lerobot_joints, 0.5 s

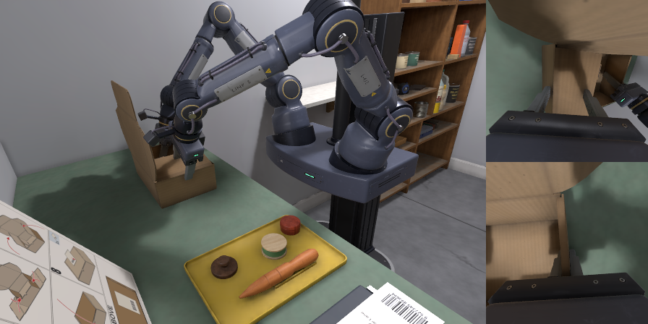R joints 11 32 2 103 -43 24 24, 543 -285 802, 39 -1 -92, -1 -100 0, 9. L joints -13 49 11 76 1 51 19, 543 -53 875, 1 -50 -87, -1 -87 50, 65. Torso joints 417. Base. Camera 768 623 1205, -47 -77 -43, -83 55 -6
{"right_j1.pos": 10.7, "right_j2.pos": 32.1, "right_j3.pos": 2.1, "right_j4.pos": 103.0, "right_j5.pos": -43.0, "right_j6.pos": 23.8, "right_j7.pos": 23.9, "right_grip.pos": 9, "left_j1.pos": -13.0, "left_j2.pos": 48.9, "left_j3.pos": 10.8, "left_j4.pos": 76.4, "left_j5.pos": 1.4, "left_j6.pos": 51.3, "left_j7.pos": 18.5, "left_grip.pos": 59, "t1.pos": 416.9, "forward.pos": 0.0, "left.pos": 0.0, "turn_left.pos": 0.0}

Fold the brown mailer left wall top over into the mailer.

{"right_j1.pos": 10.3, "right_j2.pos": 32.9, "right_j3.pos": 1.0, "right_j4.pos": 103.4, "right_j5.pos": -44.1, "right_j6.pos": 22.1, "right_j7.pos": 24.9, "right_grip.pos": 7, "left_j1.pos": -23.4, "left_j2.pos": 53.4, "left_j3.pos": 2.5, "left_j4.pos": 69.3, "left_j5.pos": -6.8, "left_j6.pos": 58.2, "left_j7.pos": 27.7, "left_grip.pos": 55, "t1.pos": 416.1, "forward.pos": -0.1, "left.pos": -0.1, "turn_left.pos": 0.0}
